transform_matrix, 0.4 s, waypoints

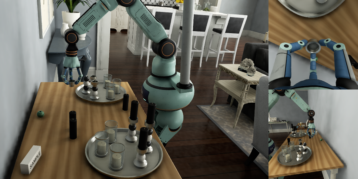R 512 50 143, 0 0 -100, -11 99 0, 37, tips 0 -26 146, 23 13 146, -23 13 146. Base. Camera 488 1328 650, -24 -89 -39, -97 22 9
matrix: -0.994 -0.112 0.002 0.512 -0.112 0.994 0.000 0.050 -0.002 0.000 -1.000 0.143; gripper: 0.037; thumb: 0.000 -0.026 0.146; index: 0.023 0.013 0.146; middle: -0.023 0.013 0.146
base: 0.000 0.000 0.000

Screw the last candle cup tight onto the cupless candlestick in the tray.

matrix: -0.883 -0.469 -0.005 0.446 -0.469 0.883 0.001 -0.058 0.004 0.003 -1.000 0.185; gripper: 0.022; thumb: 0.000 -0.011 0.140; index: 0.002 0.002 0.136; middle: -0.004 0.002 0.136
